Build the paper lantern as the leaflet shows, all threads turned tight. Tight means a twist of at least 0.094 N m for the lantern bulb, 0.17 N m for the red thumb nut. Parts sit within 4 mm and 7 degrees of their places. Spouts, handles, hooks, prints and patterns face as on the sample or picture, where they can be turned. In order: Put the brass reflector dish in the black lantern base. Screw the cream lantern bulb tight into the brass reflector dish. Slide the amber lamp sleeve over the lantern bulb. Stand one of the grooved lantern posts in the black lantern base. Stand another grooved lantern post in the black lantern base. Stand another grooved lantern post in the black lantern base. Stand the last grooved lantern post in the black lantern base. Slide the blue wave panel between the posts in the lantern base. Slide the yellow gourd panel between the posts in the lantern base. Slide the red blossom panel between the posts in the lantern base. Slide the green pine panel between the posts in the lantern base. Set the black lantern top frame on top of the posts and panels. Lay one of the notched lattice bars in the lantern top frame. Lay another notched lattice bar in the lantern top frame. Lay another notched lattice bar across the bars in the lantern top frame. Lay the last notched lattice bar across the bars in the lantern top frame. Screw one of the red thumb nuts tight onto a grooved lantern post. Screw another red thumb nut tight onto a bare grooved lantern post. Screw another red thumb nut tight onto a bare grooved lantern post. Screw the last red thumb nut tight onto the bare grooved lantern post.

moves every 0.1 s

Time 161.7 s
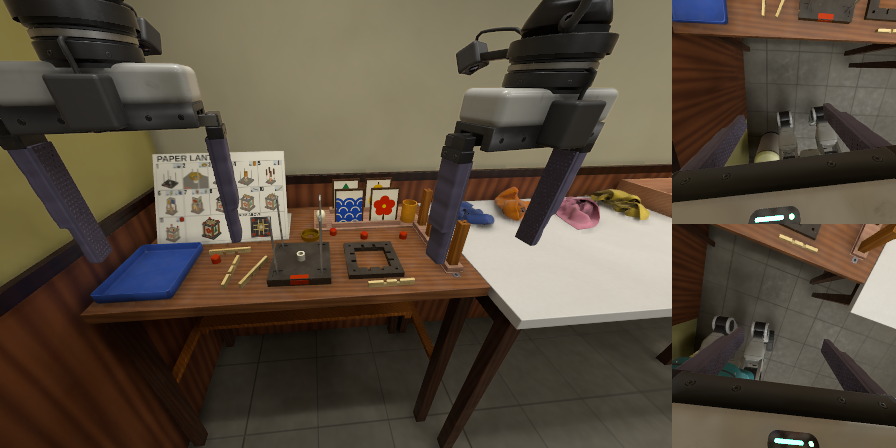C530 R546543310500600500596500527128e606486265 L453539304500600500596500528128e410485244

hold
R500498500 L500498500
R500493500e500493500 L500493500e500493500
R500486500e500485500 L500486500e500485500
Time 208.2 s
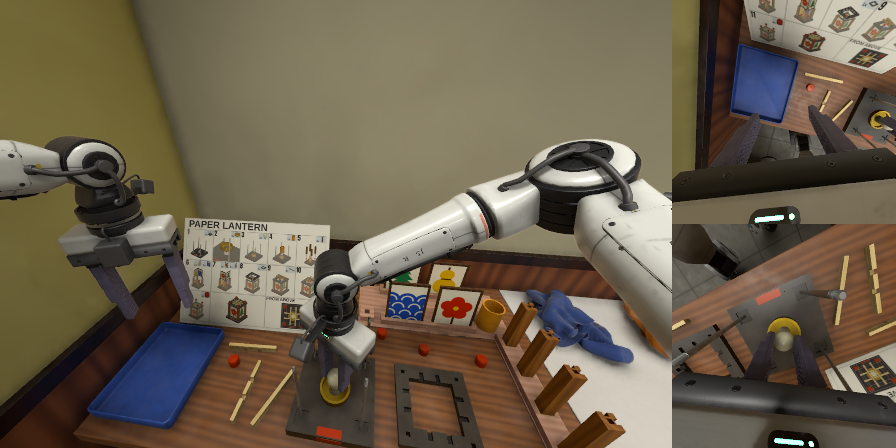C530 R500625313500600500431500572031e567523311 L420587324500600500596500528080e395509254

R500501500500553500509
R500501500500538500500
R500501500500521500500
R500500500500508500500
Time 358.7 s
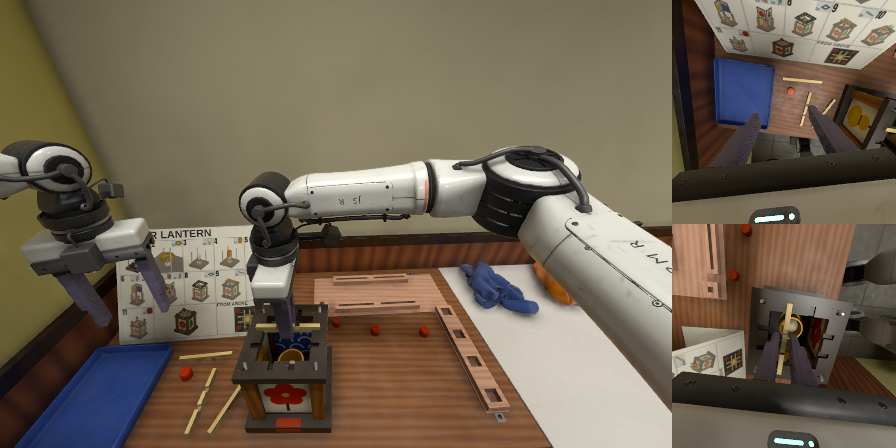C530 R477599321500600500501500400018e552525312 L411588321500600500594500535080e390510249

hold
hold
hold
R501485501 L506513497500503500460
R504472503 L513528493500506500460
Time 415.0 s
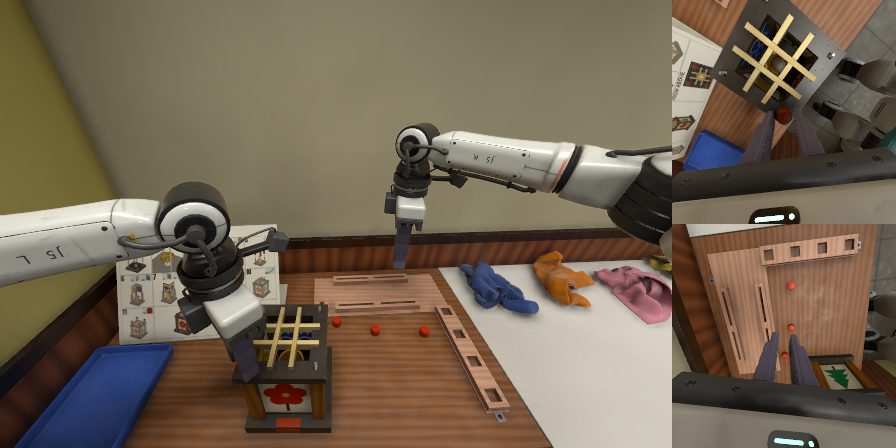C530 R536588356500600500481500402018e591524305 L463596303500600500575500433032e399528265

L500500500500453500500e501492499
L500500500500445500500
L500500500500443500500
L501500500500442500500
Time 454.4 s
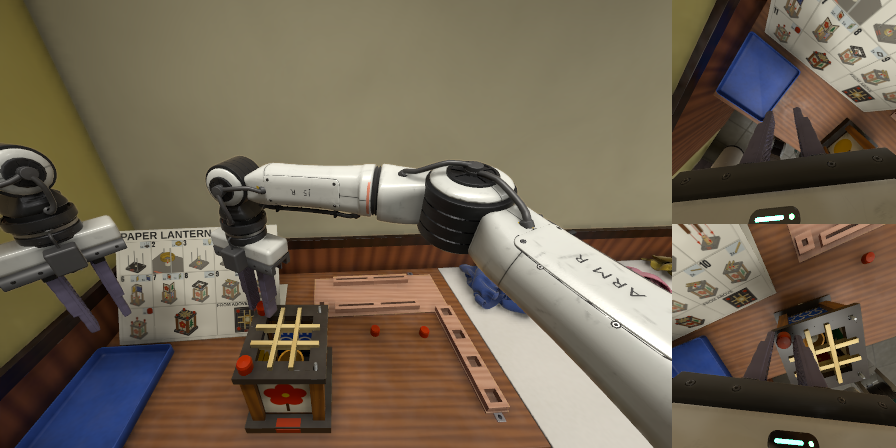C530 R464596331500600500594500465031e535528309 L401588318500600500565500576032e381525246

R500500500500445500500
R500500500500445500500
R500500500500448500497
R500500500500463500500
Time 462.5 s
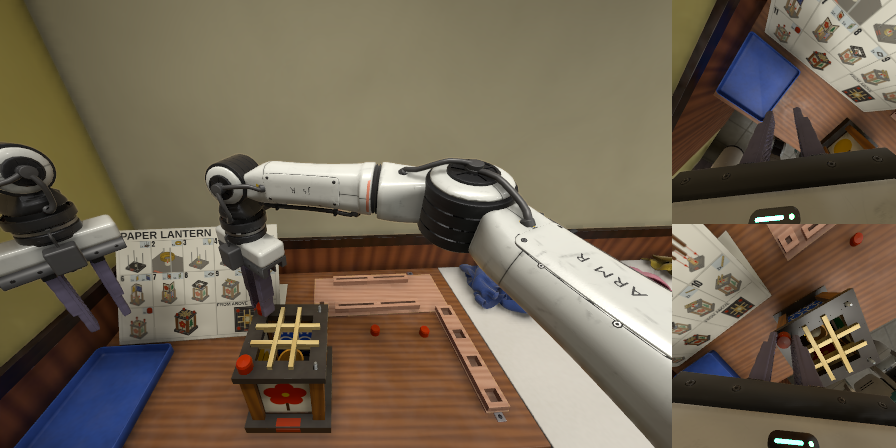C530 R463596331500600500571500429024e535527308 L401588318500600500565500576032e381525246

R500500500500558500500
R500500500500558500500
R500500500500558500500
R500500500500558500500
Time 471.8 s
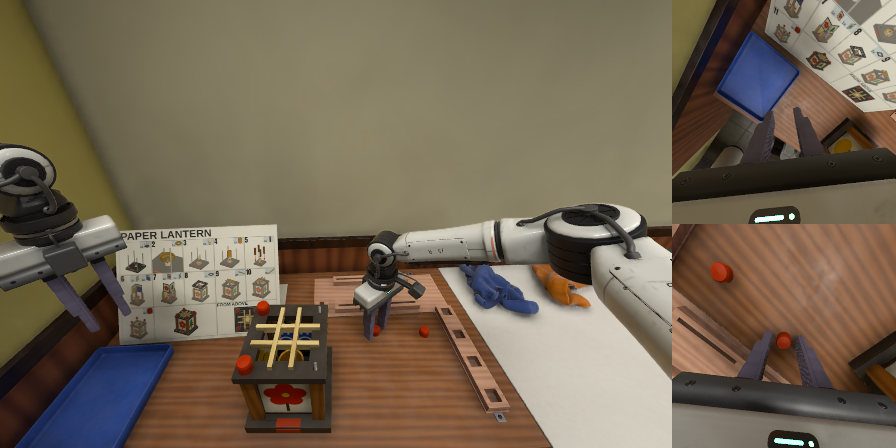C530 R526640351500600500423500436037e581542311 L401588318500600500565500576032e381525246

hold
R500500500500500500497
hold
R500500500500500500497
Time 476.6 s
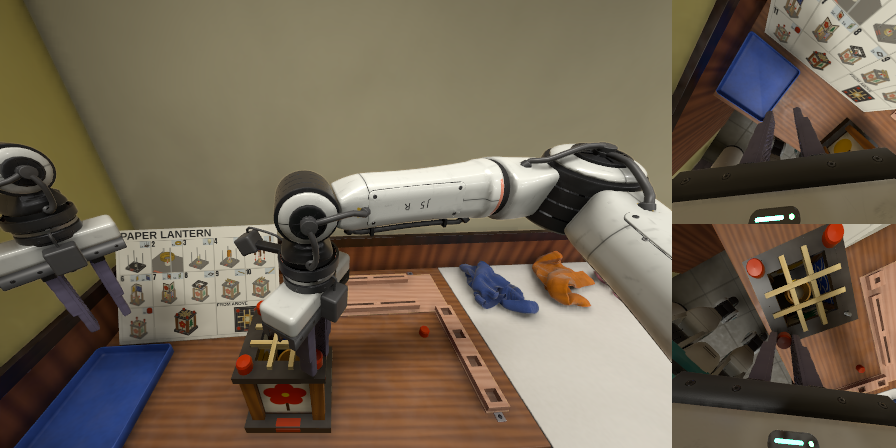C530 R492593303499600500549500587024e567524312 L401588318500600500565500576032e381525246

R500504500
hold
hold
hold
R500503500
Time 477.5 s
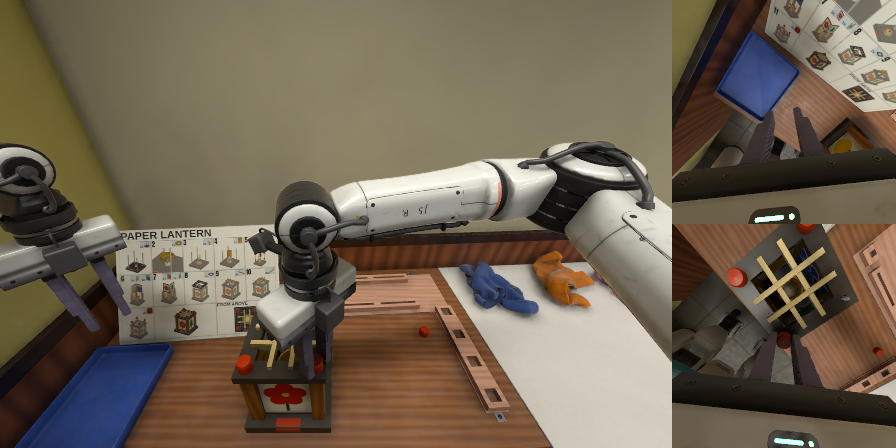C530 R492596303500600500576500565024e567523311 L401588318500600500565500576032e381525246

R500501501499554500500
R500501501500555500500e499492498
R500501501500555500500
R500501501500555500500
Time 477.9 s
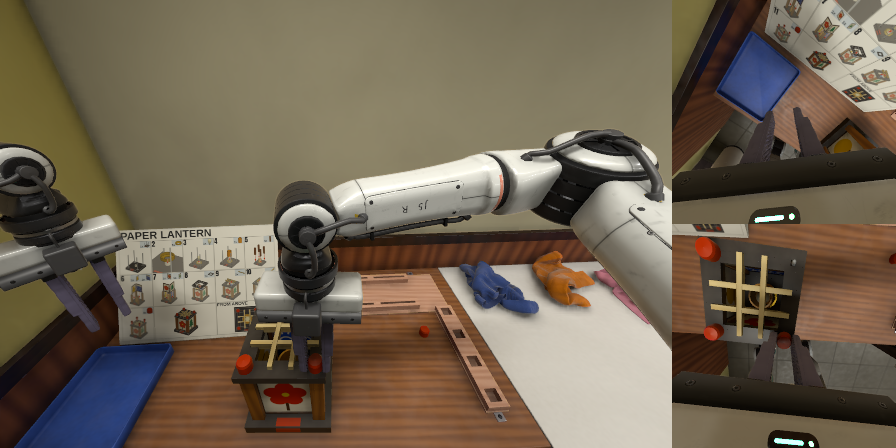C530 R492595303500600500599500487024e566520311 L401588318500600500565500576032e381525246

R500501501500555500500e499492498
R500501501500555500500
R500501501500555500500
R500501501500555500500e500490497
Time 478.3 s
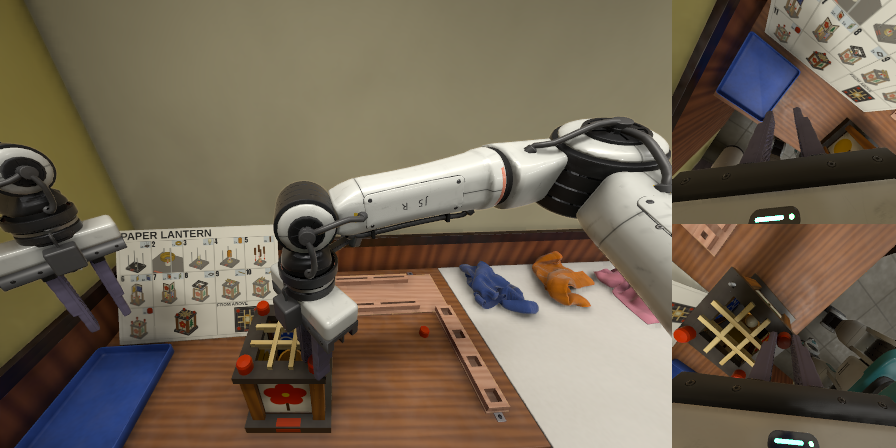C530 R492596303500600500556500417024e566517310 L401588318500600500565500576032e381525246

R501501501500555500500
R501501501500555500500
R501501501500555500500e497487495
R501501501500555500500
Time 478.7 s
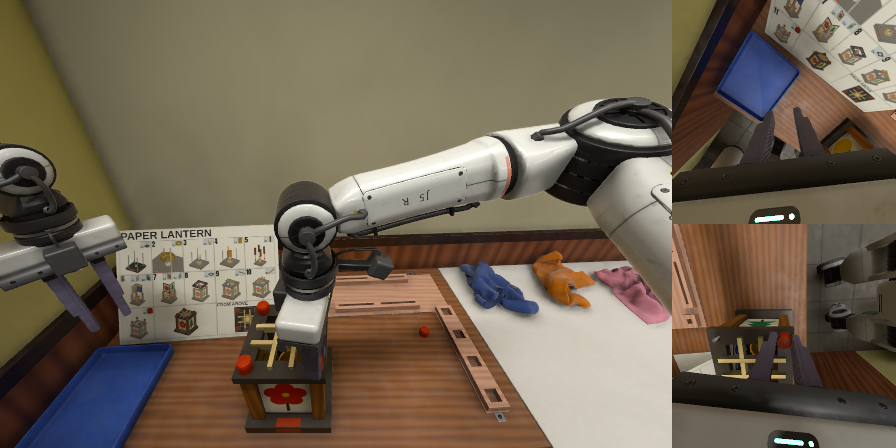C530 R492596303499600500475500403024e565512308 L401588318500600500565500576032e381525246

R501501501500555500500
R501501500500555499500
R501501500500555499500
R501501500500555500500e497487494
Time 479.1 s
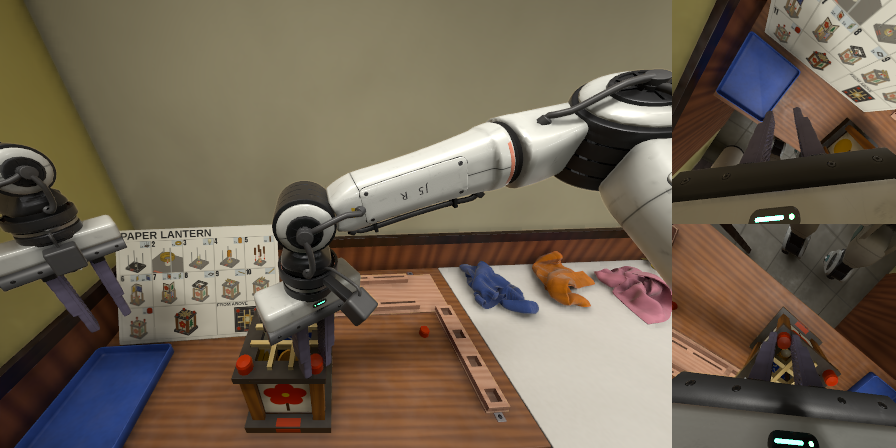C530 R492596303500600500411500454024e564507306 L401588318500600500565500576032e381525246

R501501500500555500500
R501501500500555500500
R501501500500555499500e493485492
R500501500500555499500
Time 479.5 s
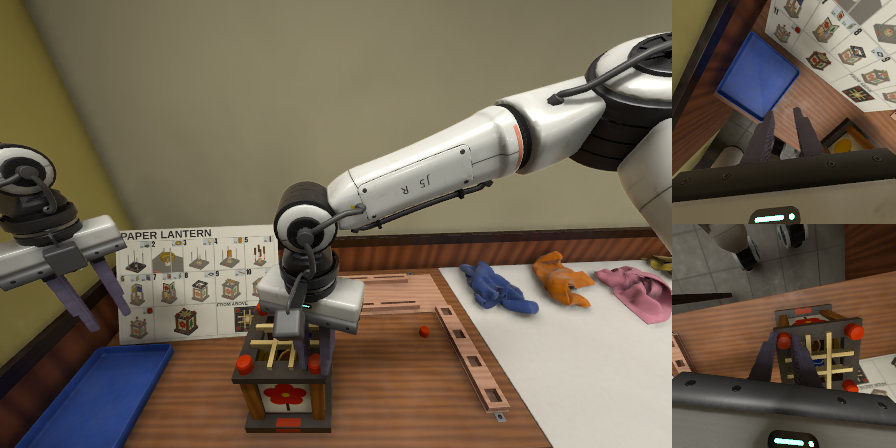C530 R492596303500600500407500536024e562501303 L401588318500600500565500576032e381525246

R500501500500552500508
R500501500500537500500
R500501500500520500500
R500501500500508500500
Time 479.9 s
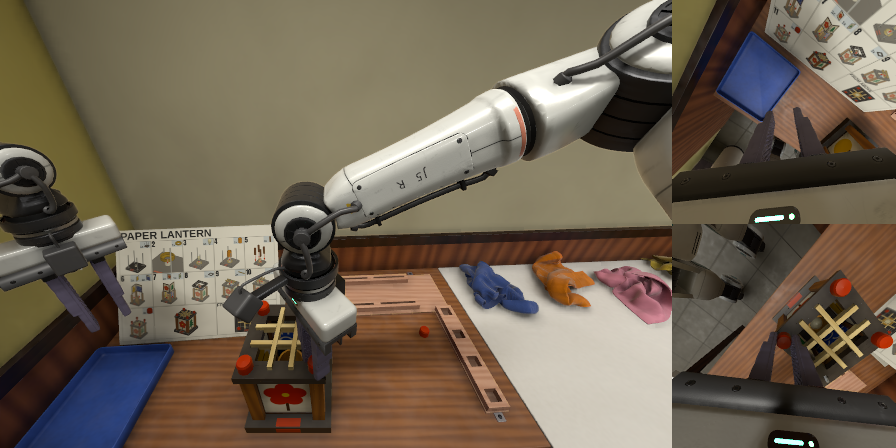C530 R492596303500600500442500581030e561497300 L401588318500600500565500576032e381525246

R500501500
hold
hold
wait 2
R500500500500477500500
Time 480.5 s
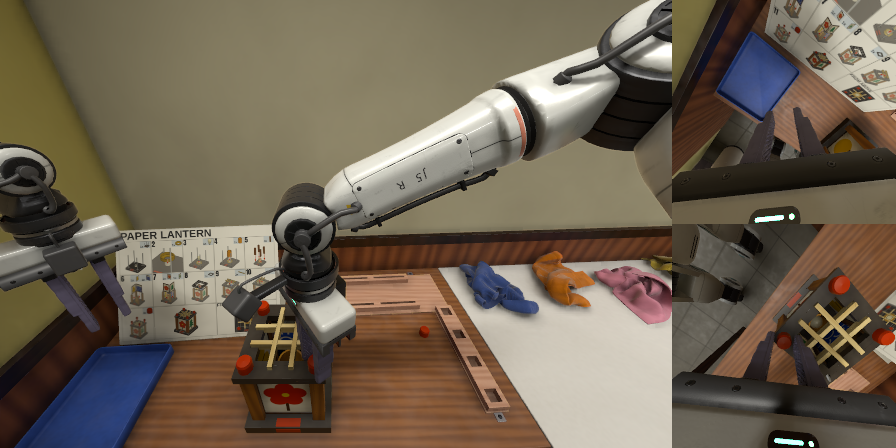C530 R492596303500600500439500579032e560497300 L401588318500600500565500576032e381525246

R500500500500454500500
R500500501500446500500e505513508
R500499501500445500500
R500499500500445500500
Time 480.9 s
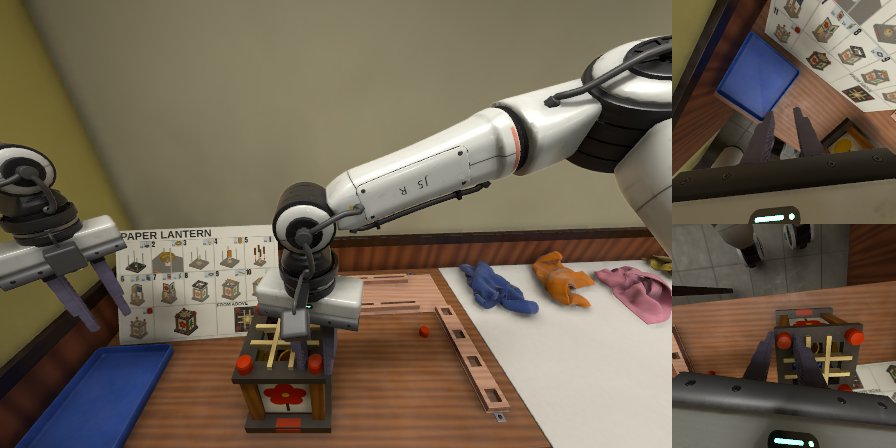C530 R492596303500600500400500508032e563503304 L401588318500600500565500576032e381525246

R500500500500445500500
R500500500500445500500
R499500500500446500500e502509504
R500500500500446500500
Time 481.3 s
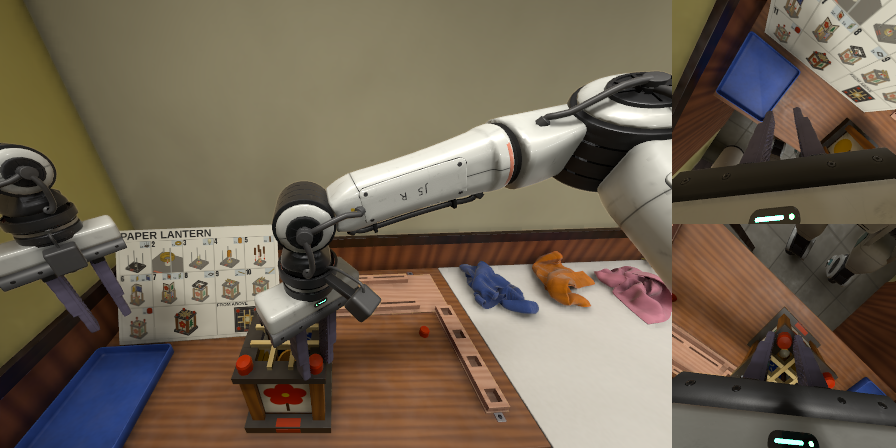C530 R492596303500600500427500431032e564508306 L401588318500600499565500576032e381525246

R500500499500445500500
R500500500500445501500
R500500500500445500500
R500500500500445500500e501508503
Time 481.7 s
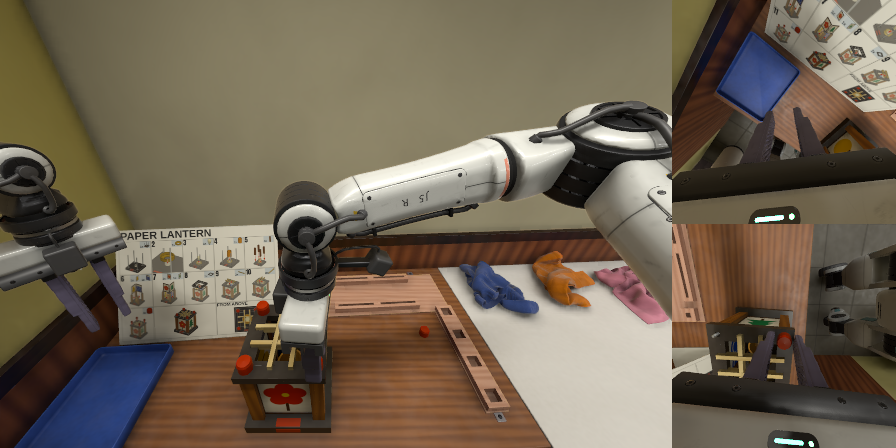C530 R492596303500600500504500400032e566514309 L401588318500600500565500576032e381525246

R500500500500445500500
R500500500500445500500
R500499500500446500500
R500500500500446500500e501507502
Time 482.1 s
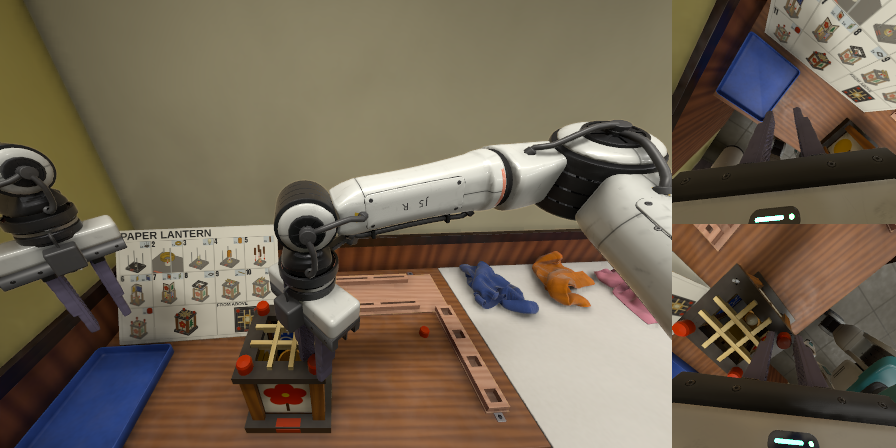C530 R492595303500600500577500436032e566518310 L401588318500600500565500576032e381525246

R500500500500445500500
R500500500500445500500
R500500500500445500500
R500499500500445500500e500505501
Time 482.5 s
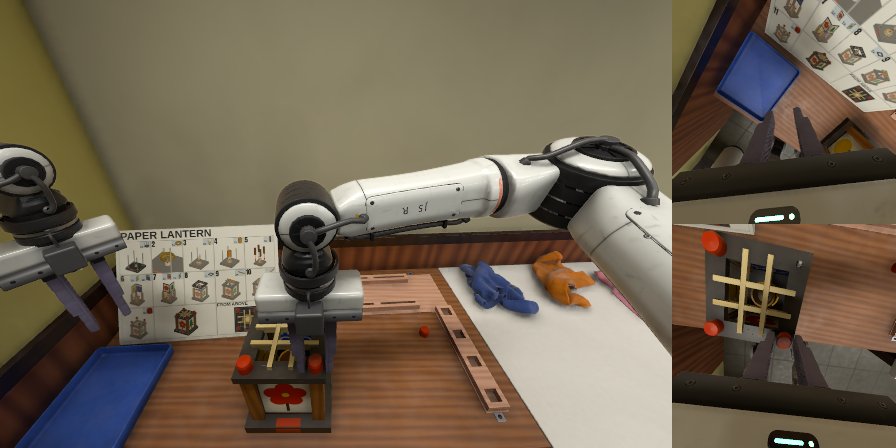C530 R492595303500600500599500516032e567522311 L401588318500600500565500576032e381525246

R500499500500445500500
R500500500500445500500
R500500500500449500496
R500500501501464500500
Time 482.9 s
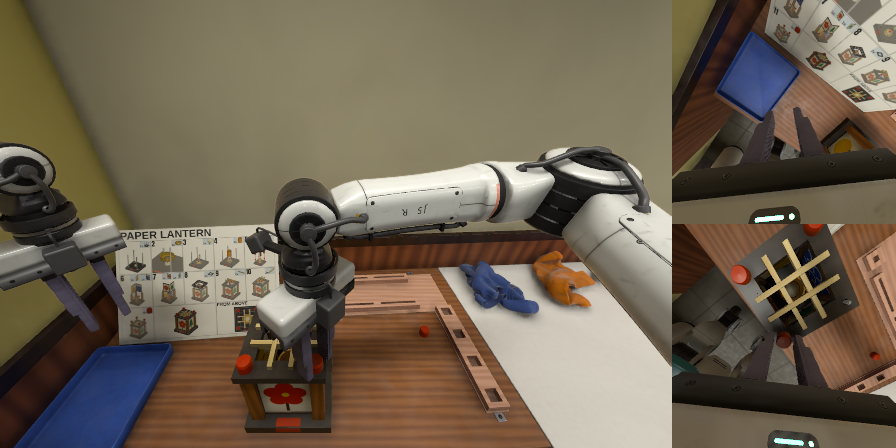C530 R492595303500600500559500581032e567525312 L401588318500600500565500576032e381525246

R500500500501480500500e500499500
R500500499500491500500
R500500500500497500496
hold
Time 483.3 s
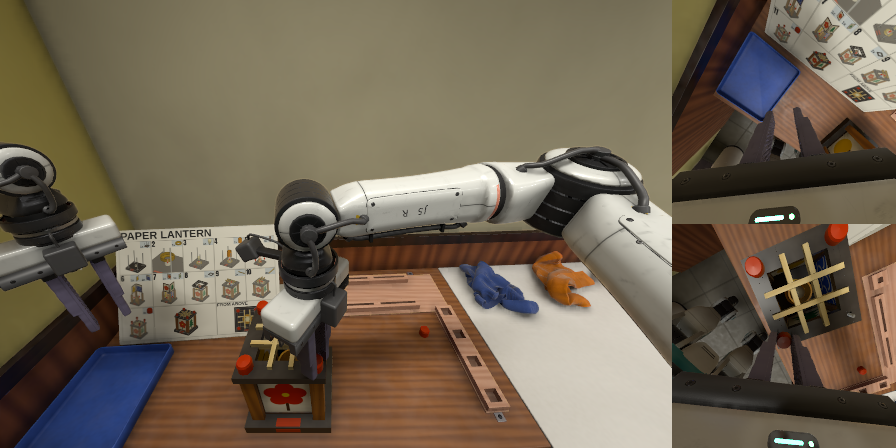C530 R492595303500600500548500588024e567525312 L401588318500600500565500576032e381525246

R500500500500501500496
hold
R500500500500500500496
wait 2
R500500500500523500500
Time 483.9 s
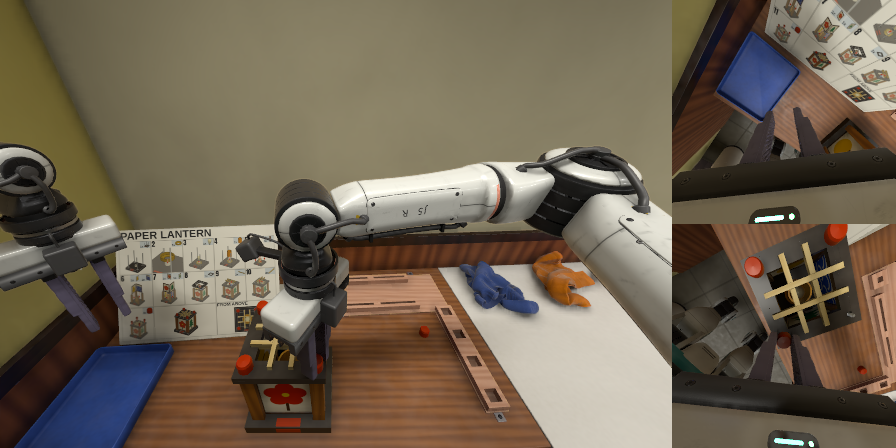C530 R492595303500600500549500587024e567525312 L401588318500600500565500576032e381525246

R500500500500547500500
R500500500500554500500e499491498
R500500500500554500500
R500500500500555500500
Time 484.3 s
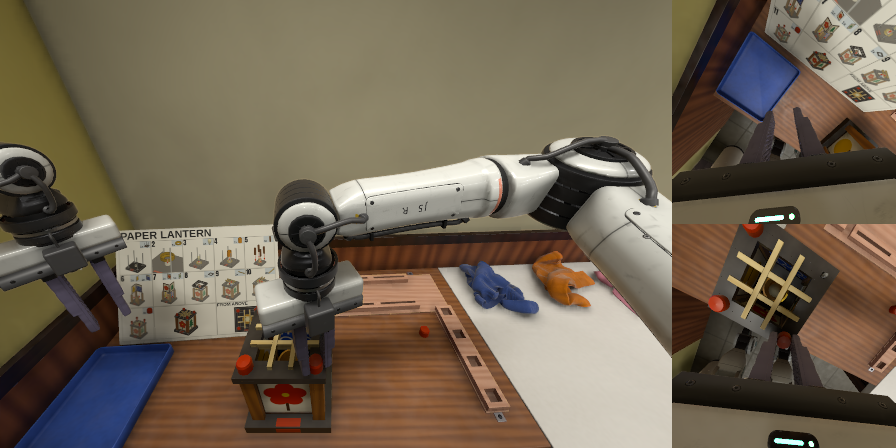C530 R492595303500600500596500529024e567522311 L401588318500600500565500576032e381525246

R500500500500555500500
R500500500500555500500e500491498
R500500500500555500500
R500501500500555500500
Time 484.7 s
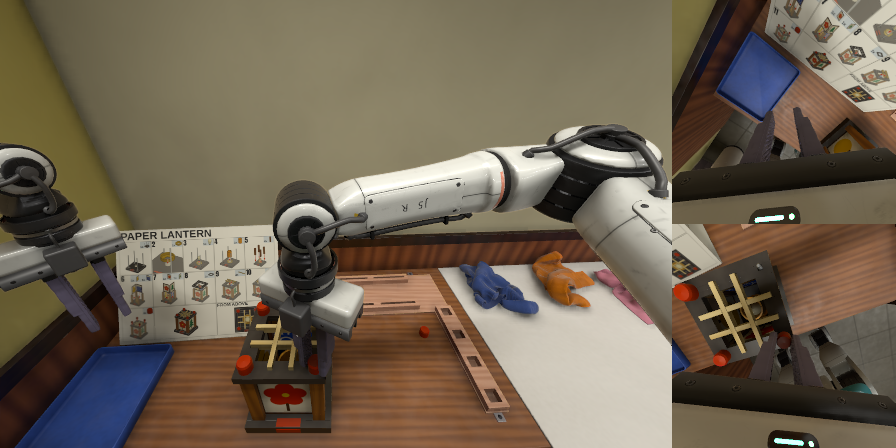C530 R492595303500600500585500447024e566519310 L401588318500600500565500576032e381525246

R500501500500555500500e500490497
R500501500500555500500
R500501500500555500500
R500501500500555500500e500489496
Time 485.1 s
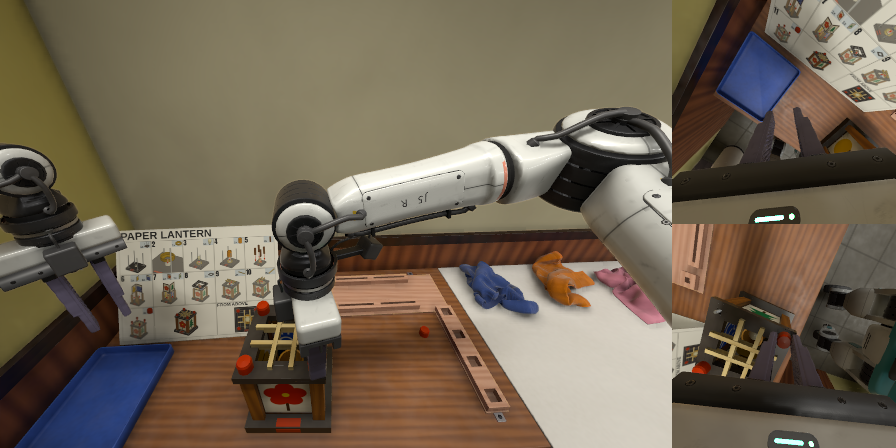C530 R492595303500600500517500401024e566515309 L401588318500600499565500576032e381525246

R500501500500554500500
R500501500500555500500
R500501500500555500500
R500501500500555500500e498487495
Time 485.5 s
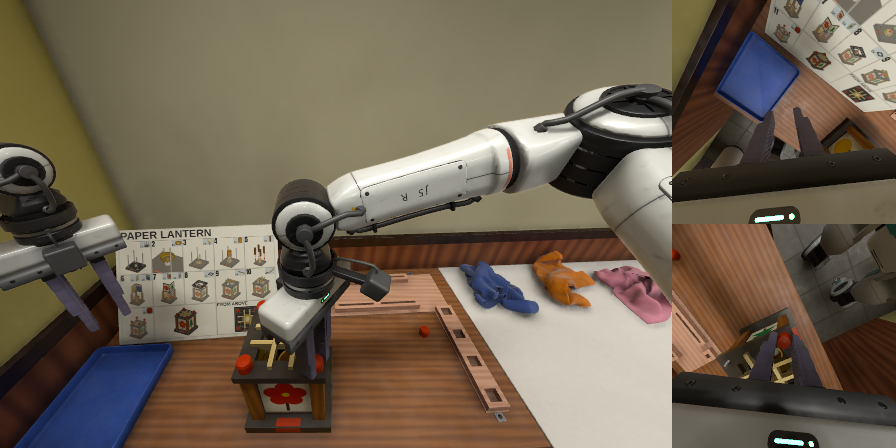C530 R492595303500600500437500422024e565510307 L401588318500600500565500576032e381525246

R500501500500555500500
R500501500500555500500
R500501500500555500500
R500501500500554500500e495485492
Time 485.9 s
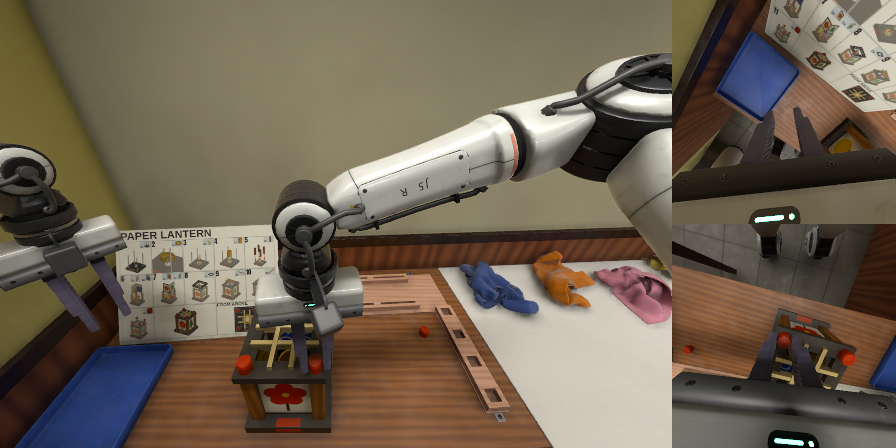C530 R492595303500600500400500495024e564505305 L401588318500600500565500576032e381525246

R500501500500554500500
R500501500500555500500
R500501500500552500510
R500501500500537500508
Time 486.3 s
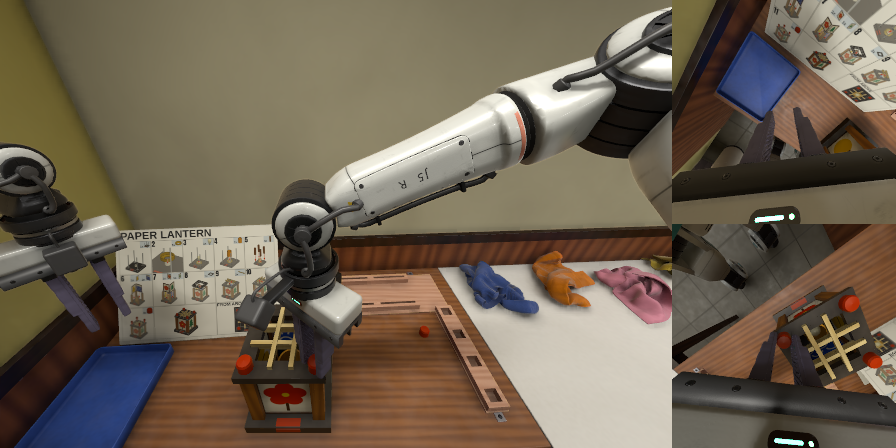C530 R492595303500600500429500570024e561498301 L401588318500600500565500576032e381525246

R500501500500520500500
R500501500500508500500
R500500501500502500500
R500499500
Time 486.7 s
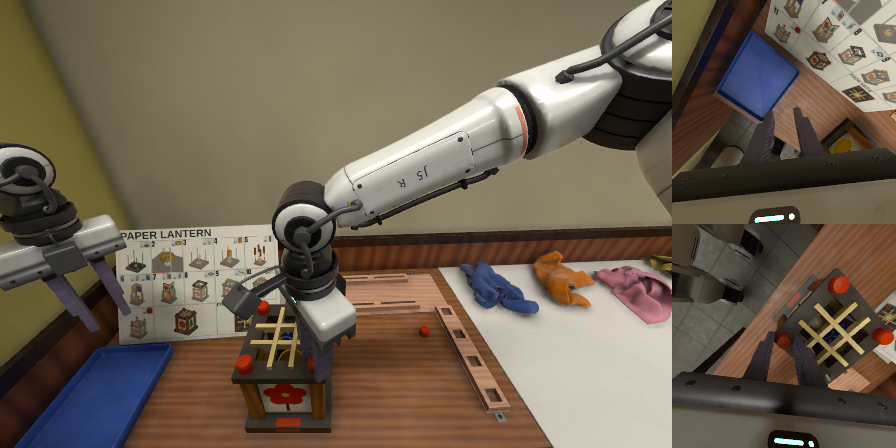C530 R492596303500600500443500582032e561497300 L401588318500600500565500576032e381525246

hold
hold
hold
R500500500500477500500
R500500500500453500500
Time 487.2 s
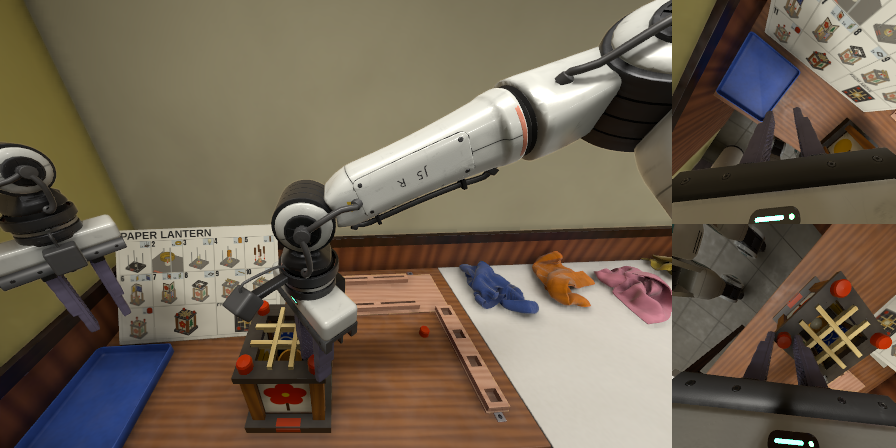C530 R492595303500600500432500573032e561498301 L401588318500600500565500576032e381525246

R500500501500446500500
R500500501500446500500e504512507
R500500500500445500500
R500501500501445500500
